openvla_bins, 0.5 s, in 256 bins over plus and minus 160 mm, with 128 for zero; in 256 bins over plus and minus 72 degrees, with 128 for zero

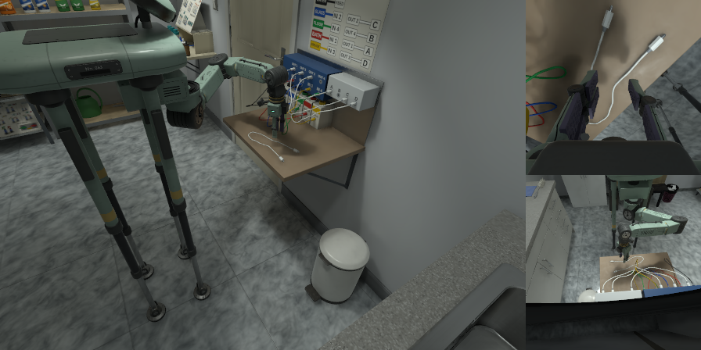R 63 -196 1185, 5 73 69, -39 65 -66, 44. Base. Camera 1495, 2 -78 -63

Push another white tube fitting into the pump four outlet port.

176 145 132 129 164 153 94 128 128 128
